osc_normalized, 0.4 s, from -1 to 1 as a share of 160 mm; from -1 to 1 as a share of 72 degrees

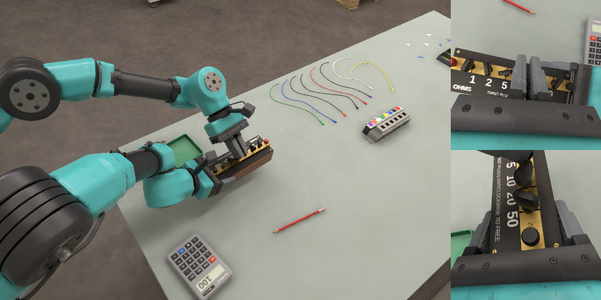R 801 8 83, 91 6 -40, 6 -100 0, 70. L 851 0 153, 11 -76 -64, -99 -14 0, 5. Camera 508 -390 821, 37 49 -79, 84 -54 6

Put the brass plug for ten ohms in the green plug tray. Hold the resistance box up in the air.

[-0.002, 0.002, 0.126, 0.000, 0.000, 0.000, -0.27, -0.001, 0.002, 0.123, 0.000, 0.000, 0.000, 1.00]
